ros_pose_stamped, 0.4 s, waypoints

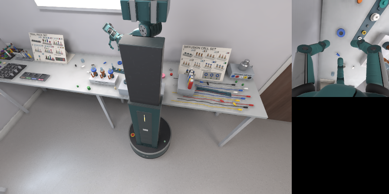R 470 425 196, 0 0 -100, -97 22 0, 62, tips 0 -40 153, 34 20 153, -34 19 152. Base. Camera -699 -157 986, 60 16 -79, 21 -98 -3
pose: {position: {x: 0.4695, y: 0.4254, z: 0.1961}, orientation: {x: -0.623, y: 0.782, z: 0.000, w: 0.000}}
gripper: {position: 0.0624}
thumb: {thumb_x: 0.0000, thumb_y: -0.0400, thumb_z: 0.1526}
index: {index_x: 0.0342, index_y: 0.0198, index_z: 0.1529}
middle: {middle_x: -0.0338, middle_y: 0.0195, middle_z: 0.1524}
base: {forward: 0.0000, left: 0.0000, turn_left: 0.000}

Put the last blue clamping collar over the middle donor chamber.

pose: {position: {x: 0.4638, y: 0.4278, z: 0.1887}, orientation: {x: -0.623, y: 0.782, z: 0.000, w: 0.000}}
gripper: {position: 0.0623}
thumb: {thumb_x: 0.0000, thumb_y: -0.0401, thumb_z: 0.1525}
index: {index_x: 0.0342, index_y: 0.0200, index_z: 0.1528}
middle: {middle_x: -0.0338, middle_y: 0.0201, middle_z: 0.1524}
